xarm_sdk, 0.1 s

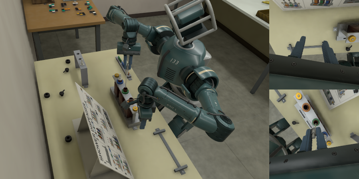R 357 2 309, 7 20 -98, 94 -34 0, 12. L 400 291 231, 0 -1 -100, -30 -95 0, 44. Base. Camera 724 798 995, -34 -64 -69, -92 39 9
right.set_servo_cartesian([357.0, 2.0, 309.0, -179.9, -12.1, 69.9])
right.set_gripper_position(94)
left.set_servo_cartesian([399.8, 290.6, 230.9, 179.7, -0.2, -17.3])
left.set_gripper_position(337)
base.move(0.0, 0.0, 0.0)

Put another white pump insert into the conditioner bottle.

right.set_servo_cartesian([357.0, 1.9, 302.0, -179.6, -12.7, 69.9])
right.set_gripper_position(0)
left.set_servo_cartesian([399.7, 290.5, 230.8, 179.7, -0.2, -17.3])
base.move(0.0, 0.1, 0.0)
